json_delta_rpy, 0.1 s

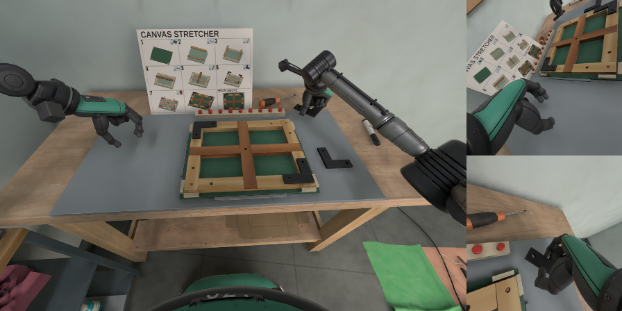R 638 -302 69, -1 0 -100, 73 -69 0, 13, tips 18 27 107, 18 65 108, 6 44 63, -10 41 57, -22 42 51. L 476 262 125, -1 -1 -100, -70 71 0, 41, tips 15 -18 124, 24 -74 125, 6 -75 126, -10 -40 66, -21 -39 59. Base. Head -3 46. Camera 113 -5 463, 64 -4 -77, -5 -100 0

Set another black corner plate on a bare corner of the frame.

{"right": {"position": {"x": -3.1, "y": 4.7, "z": 0.0}, "rotation": {"roll": 0.1, "pitch": 0.0, "yaw": 7.8}, "grip": 0.00}}
